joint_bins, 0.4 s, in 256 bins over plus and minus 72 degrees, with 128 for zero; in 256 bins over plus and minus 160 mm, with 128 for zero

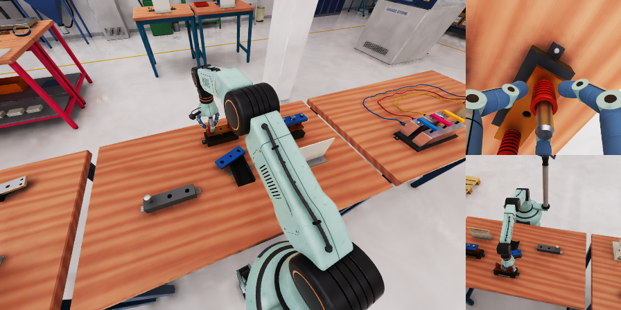R joints -6 54 50 0 72 7, 663 74 99, 0 0 -100, 100 -1 0, 39, tips 0 -28 146, 24 13 146, -23 14 146. Torso joints 312. Base. Head -20 52. Camera 40 184 658, 58 -21 -78, -35 -94 0

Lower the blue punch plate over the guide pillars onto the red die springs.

128 126 124 128 134 128 75 128 128 128 127 128 128 128 128 128 128 128 128 128 128 128
